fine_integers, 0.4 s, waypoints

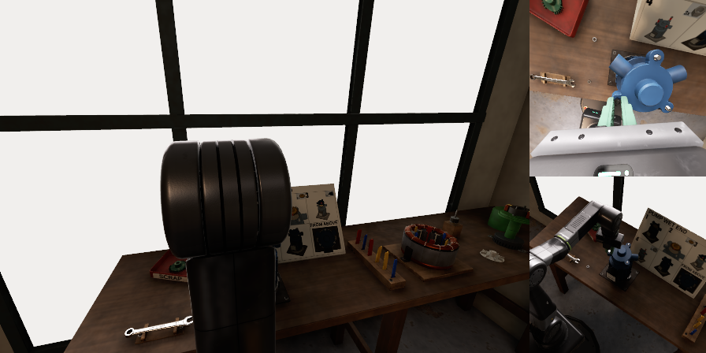R 474 -6 982, 0 0 -100, 38 -93 0, 12. Base. Camera -77 -9 1350, 95 -9 -30, -10 -100 0
47396,-594,98157,30821,6021,-41,1201,0,0,0

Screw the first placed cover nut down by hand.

47558,-555,98158,30268,-8363,13,1,35,31,-1
